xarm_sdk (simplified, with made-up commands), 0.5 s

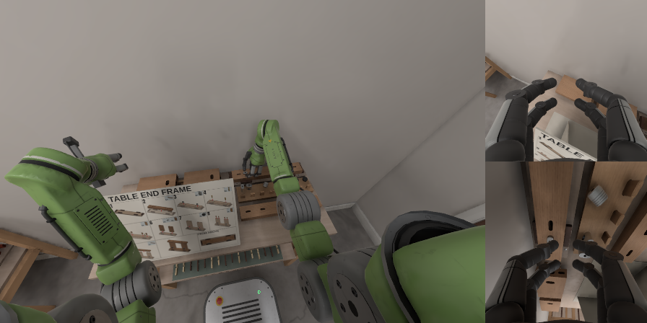R 582 -129 960, 0 27 -96, -99 -14 -4, 21, tips 18 -19 146, 18 18 146, -18 18 146, -18 -18 147. L 509 356 1178, 66 24 -71, 39 -92 6, 29, tips 18 22 147, 18 -22 147, -18 -22 147, -18 22 147. Base. Camera 110 -11 1589, 65 -12 -75, -17 -98 0
right.set_servo_cartesian([582.3, -128.9, 959.9, -177.8, 15.3, -81.6])
right.set_gripper_position(140)
right.move_thumb(18.4, -18.6, 146.1)
right.move_index(18.4, 18.2, 146.4)
right.move_middle(-18.4, 17.7, 146.3)
right.move_ring(-18.4, -17.7, 146.5)
left.set_servo_cartesian([509.2, 356.2, 1177.7, 175.3, -44.7, 26.5])
left.set_gripper_position(192)
left.move_thumb(18.4, 22.0, 146.9)
left.move_index(18.4, -22.5, 146.7)
left.move_middle(-18.4, -22.5, 146.7)
left.move_ring(-18.4, 22.2, 146.6)
base.move(0.0, 0.0, 0.0)

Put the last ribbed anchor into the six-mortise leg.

right.set_servo_cartesian([517.3, -192.3, 947.2, -179.0, 19.6, -58.1])
right.set_gripper_position(139)
right.move_thumb(18.4, -18.9, 146.2)
right.move_index(18.4, 18.3, 146.3)
right.move_middle(-18.4, 17.4, 146.2)
right.move_ring(-18.4, -17.4, 146.5)
left.set_servo_cartesian([509.5, 353.9, 1178.3, 175.5, -44.7, 26.4])
left.move_index(18.4, -22.3, 147.1)
left.move_middle(-18.4, -22.3, 147.1)
left.move_ring(-18.4, 22.9, 147.1)
